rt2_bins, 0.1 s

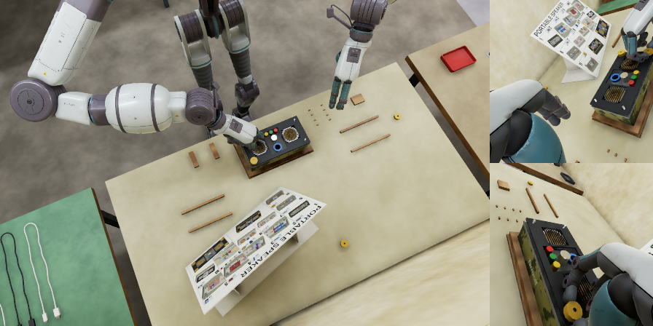R 457 -95 72, 4 3 -100, 71 70 6, 2, tips 11 41 133, 37 72 135, 9 55 90. L 445 243 192, 1 1 -100, -81 58 0, 119, tips 21 14 152, 29 -129 154, 6 -130 155. Base. Camera 861 -262 1185, -29 12 -95, 41 91 -1

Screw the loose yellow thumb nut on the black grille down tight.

0 128 128 128 128 128 128 255 129 127 128 126 128 128 128 128 128 128 128 128 128 128 128 0 128 128 128 128 128 128 128 128 128 128 128 128
